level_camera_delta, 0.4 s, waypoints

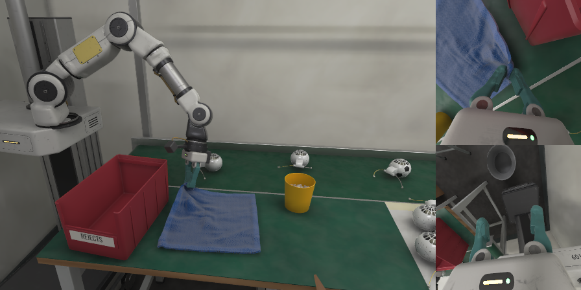R -678 309 570, 0 100 0, -97 0 24, 72. L -80 434 728, -16 92 -35, -48 24 84, 5. Camera 490, 0 40 92, 100 0 0

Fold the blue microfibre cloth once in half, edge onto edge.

R500500500500500500500 L486527517497495508502
